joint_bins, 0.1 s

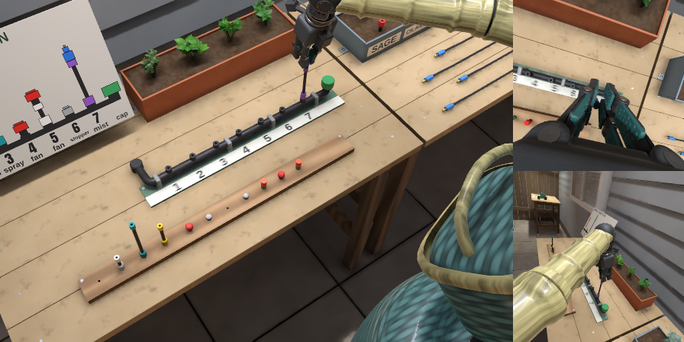R joints 104 44 83 96 89 81 -135, 845 -198 196, 26 3 -97, 13 -99 0, 12. Torso joints 565. Camera -13 351 1159, 51 -25 -82, -44 -90 0

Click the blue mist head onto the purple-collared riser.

128 128 128 128 128 128 128 0 128
